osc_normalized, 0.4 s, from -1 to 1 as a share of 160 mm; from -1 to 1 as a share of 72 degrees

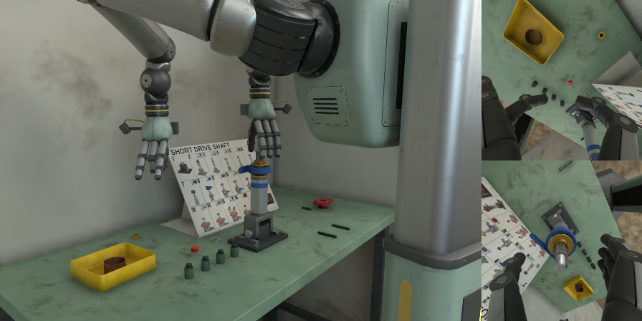R 449 -10 278, -1 -1 -100, -98 22 1, 119, tips 0 -70 146, 23 69 147, 0 67 147, -23 69 147. L 493 281 233, -1 -1 -100, 81 -59 0, 39, tips 0 30 129, 23 -103 129, 0 -28 131, -23 -103 129. Base. Camera -437 635 423, 83 -54 -16, -55 -84 0

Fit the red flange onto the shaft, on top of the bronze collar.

[0.022, -0.084, 0.354, 0.000, -0.001, 0.022, -0.47, 0.000, 0.049, 0.002, 0.000, -0.085, 0.001, 0.000, -0.083, 0.001, 0.000, -0.086, 0.002, 0.000, 0.000, 0.000, 0.000, 0.000, 0.000, 0.37, 0.000, 0.000, 0.000, 0.000, 0.000, 0.000, 0.000, 0.000, 0.000, 0.000, 0.000, 0.000, 0.000, 0.000, 0.000]
